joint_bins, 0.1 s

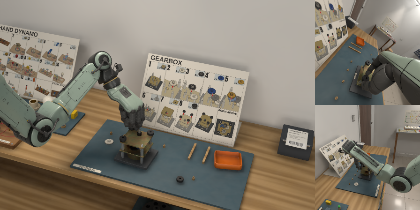R joints 20 26 88 -41 -108 73, 566 -311 981, -1 -2 -100, -32 -95 2, 10, tips 20 36 148, 21 79 150, 8 52 88, -14 48 79. Torso joints 736. Camera -777 -712 1944, 83 19 -53, 25 -97 4

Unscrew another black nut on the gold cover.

131 121 139 137 141 103 0 128 130 127 129 126 127 128 128 128 128 128 128 128
